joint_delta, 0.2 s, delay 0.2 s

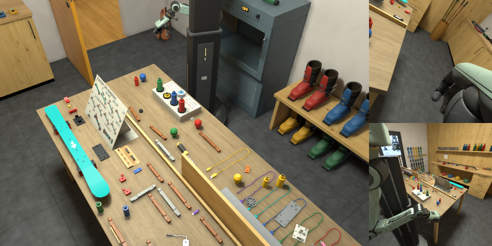R joints -83 -27 138 4 -74 -6, 82 299 1004, 0 0 -100, 0 100 0, 40, tips 19 15 141, 19 97 142, 8 52 90, -14 49 80. Torso joints 812. Base. Camera -2190 660 2298, 69 -17 -71, -24 -97 0

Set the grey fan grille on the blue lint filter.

R498500500498500502499t500500500m500500499r500500500 B475500504
